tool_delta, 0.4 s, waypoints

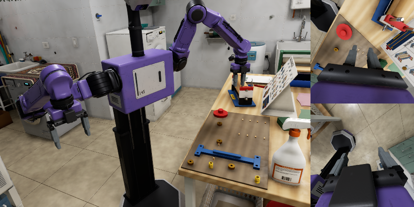R -317 391 626, 0 100 0, -76 0 -65, 94. L 450 462 1197, -1 100 0, 99 0 11, 33. Base. Camera 661, -4 42 91, 100 9 0

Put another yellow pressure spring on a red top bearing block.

R499501500500500500500 L499499499501501500500 B500500401
